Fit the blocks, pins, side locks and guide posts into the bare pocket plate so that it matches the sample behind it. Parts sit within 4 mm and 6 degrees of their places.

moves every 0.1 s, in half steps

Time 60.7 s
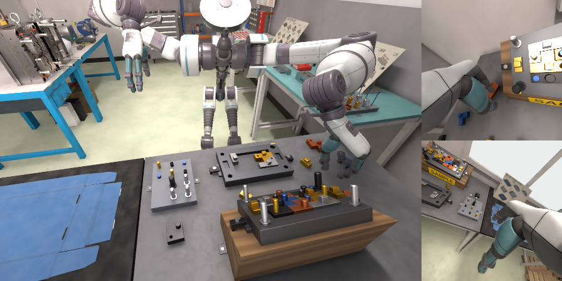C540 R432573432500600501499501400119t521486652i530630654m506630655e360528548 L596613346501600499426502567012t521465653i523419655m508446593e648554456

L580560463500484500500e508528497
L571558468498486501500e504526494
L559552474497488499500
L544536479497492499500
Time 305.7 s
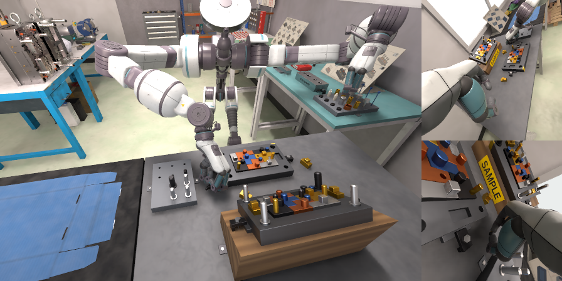C540 R496639352470591470564496423000t524544633i527572635m509554584e402558447 L628582417500600499557500582010t524463633i526420636m508446593e690578528

R500486500
hold
hold
hold
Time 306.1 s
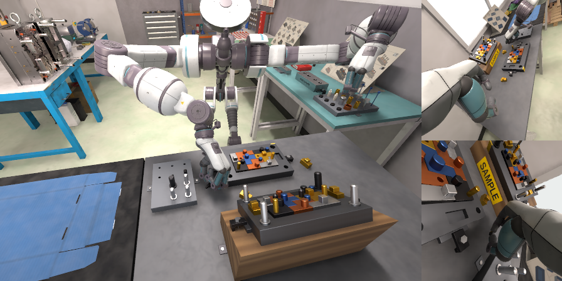C540 R496637352470591470564496423000t524544633i527572635m509554584e401557447 L628582417500600499557500582010t524463633i526420636m508446593e690578528

Rt500502499i500498499m499498499
hold
hold
Rm500498499
hold
Rm500499500
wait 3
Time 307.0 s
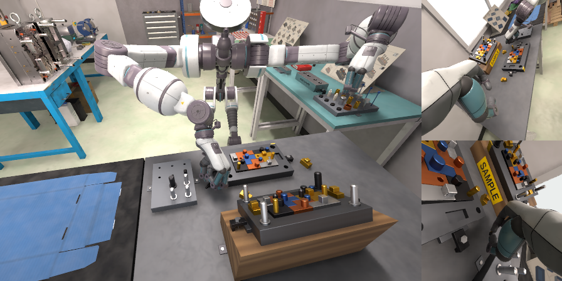C540 R496638352470591470564496423000t524544633i527572635m508551583e401557447 L628582417500600499557500582010t524463633i526420636m508446593e690578528

R492496507503504497500
R484492516508508491500
R476488523513510487500
R471486527515512482500
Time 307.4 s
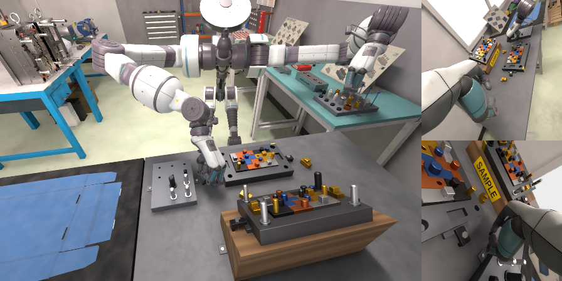C540 R493636356475594477559496420000t524544633i527572635m508551583e398557449 L628582417500600499557500582010t524463633i526420636m508446593e690578528

R468480530516514480500
R462476532518518477500
R460472530519520475500e446510541
R457470529518518473500
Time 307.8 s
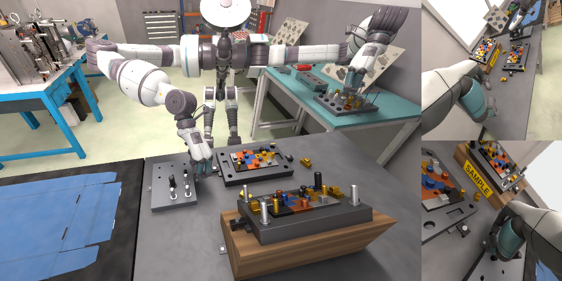C540 R486631363490599492548497412000t524544633i527572635m508551583e388558457 L628582417500600499557500582010t524463633i526420636m508446593e690578528

R458472527518518473500
R460472524516520472500
R461474522516520472500
R460476518515518470500
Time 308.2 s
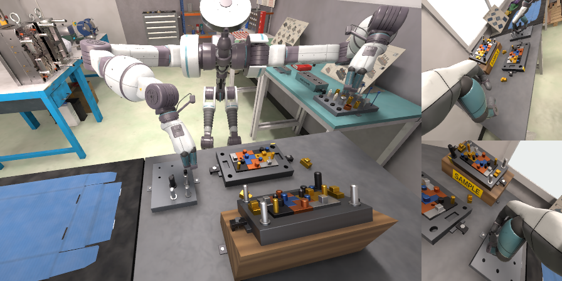C540 R478625369510599503535499406000t524544633i527572635m508551583e378560466 L628582417500600499557500582010t524463633i526420636m508446593e690578528

R461480515513518470500
R460488513513518470500
R461492511511518469500
R462496506511520469500e463532542
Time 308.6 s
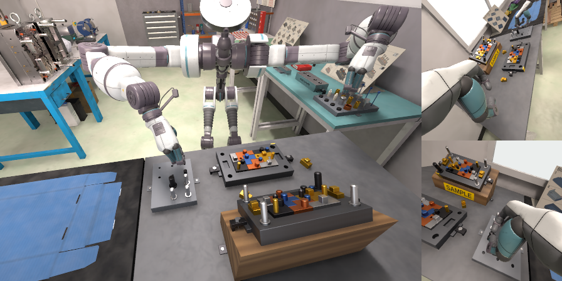C540 R471622371533594508522500402000t524544633i527572635m508551583e369564476 L628582417500600499557500582010t524463633i526420636m508446593e690578528

R463500504509520470500e465536541
R463506502508518468500
R464510499506518466500
R465516497506518468500
